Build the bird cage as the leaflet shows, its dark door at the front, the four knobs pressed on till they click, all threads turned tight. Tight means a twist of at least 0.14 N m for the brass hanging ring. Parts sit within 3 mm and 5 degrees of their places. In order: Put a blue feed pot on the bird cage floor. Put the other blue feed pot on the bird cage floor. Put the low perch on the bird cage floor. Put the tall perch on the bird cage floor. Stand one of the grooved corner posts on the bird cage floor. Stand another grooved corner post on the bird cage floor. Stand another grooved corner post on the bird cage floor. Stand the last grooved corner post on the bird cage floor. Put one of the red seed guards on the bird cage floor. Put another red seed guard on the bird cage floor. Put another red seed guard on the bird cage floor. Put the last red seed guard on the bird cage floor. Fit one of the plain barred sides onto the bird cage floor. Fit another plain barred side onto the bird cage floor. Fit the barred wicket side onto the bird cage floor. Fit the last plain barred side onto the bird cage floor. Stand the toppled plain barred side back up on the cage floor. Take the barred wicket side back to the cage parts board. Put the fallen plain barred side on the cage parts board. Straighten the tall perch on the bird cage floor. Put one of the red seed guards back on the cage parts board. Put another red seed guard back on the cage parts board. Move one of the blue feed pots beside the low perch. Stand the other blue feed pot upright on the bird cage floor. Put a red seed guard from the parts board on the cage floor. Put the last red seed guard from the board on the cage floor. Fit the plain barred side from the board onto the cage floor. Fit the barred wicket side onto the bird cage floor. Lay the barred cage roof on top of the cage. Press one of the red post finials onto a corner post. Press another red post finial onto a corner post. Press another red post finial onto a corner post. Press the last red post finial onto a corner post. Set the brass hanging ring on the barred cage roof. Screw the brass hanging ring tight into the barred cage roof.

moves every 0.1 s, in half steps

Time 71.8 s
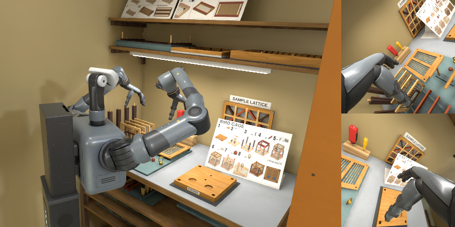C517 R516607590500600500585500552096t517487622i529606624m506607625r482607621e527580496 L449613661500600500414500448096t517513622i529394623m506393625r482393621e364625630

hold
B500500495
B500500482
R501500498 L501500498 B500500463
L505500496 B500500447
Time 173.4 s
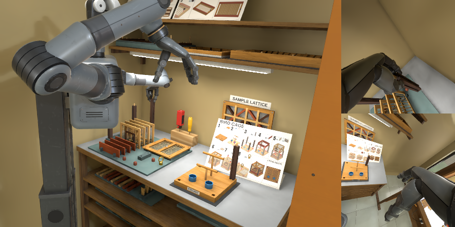C517 R503538470500600500598500521096t517487622i529606623m506607625r482607621e431524397 L476621724500600498566499424017t516470623i525436624m506438624r487458557e427570640

L601502471501522498500
L592502456500524500500e531504495
L585502443498526499500
L577502430500526497500
L568504421500526497500
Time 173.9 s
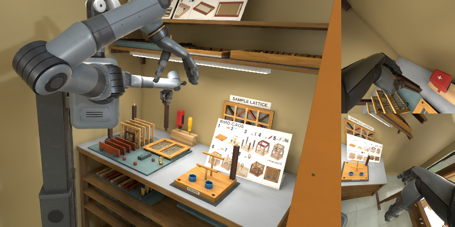C517 R503538470500600500598500521096t517487622i529606623m506607625r482607621e431524397 L500622709500600498546498411016t516470623i525437624m506438624r487458557e434572639

L562504417500528500500
L560502413500530500500
L554504411497530500500e494508498
L552502409497530500500e494504498
L548500409498532499500
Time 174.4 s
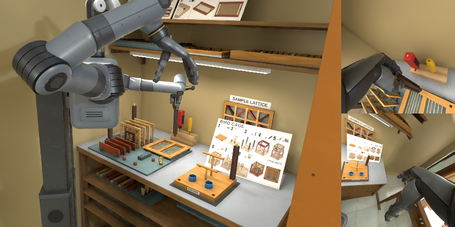C517 R503538470500600500598500521096t517487622i529606623m506607625r482607621e431524397 L516623685499600498519498402016t516470623i525437624m506438624r487458557e432575638

L546500407500532500500
L546500407500532500500
L548500406498532499500
L544500403497534500500
L542498404500534500500e514506495
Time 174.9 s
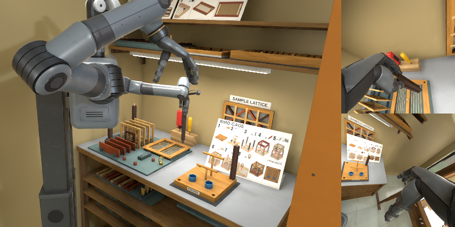C517 R503538470500600500598500521096t517487622i529606623m506607625r482607621e431524397 L529623659499600498487498401016t516470623i525437624m506438624r487458557e434579636

L542500404500532500500e519506494
L542500404498530499500
L539500404498530499500
L538500401500530500500
L538500401500530500500
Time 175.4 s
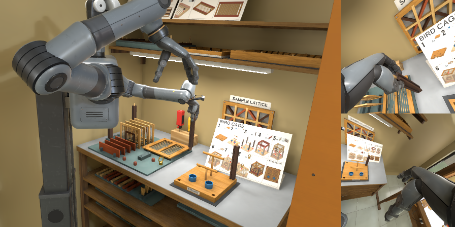C517 R503538470500600500598500521096t517487622i529606623m506607625r482607621e431524397 L540623632498600499459499409016t516470623i525437624m506438624r487458557e441583633

L537500403500530500500e535510483
L534504403500528500500e536508482
L534508403498528499500e538512479
L532516409498526499500e535516476
L528522426500520500500e529516477
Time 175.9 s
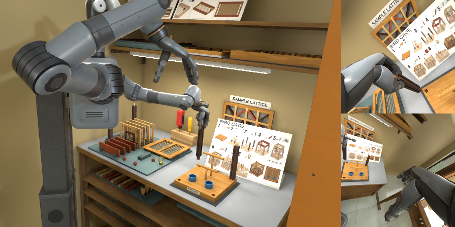C517 R503538469500600500598500521096t517487622i529606623m506607625r482607621e431524397 L549626606498600500437499422016t516470623i525437624m506438624r487458557e451586627

L516528455500512500500
L506528482
L500518497498502499500
L499506502
hold
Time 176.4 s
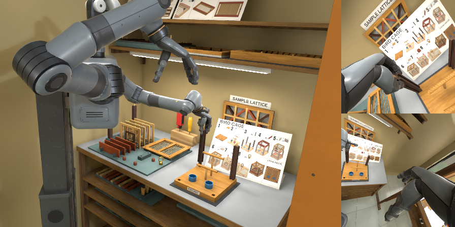C517 R503538470500600500598500521096t517487622i529606623m506607625r482607621e431524397 L551631602498600500434499425016t516470623i525437624m506438624r487458557e453588624

hold
hold
hold
Lt506469487i499515495m500516492r500499499
L499500502
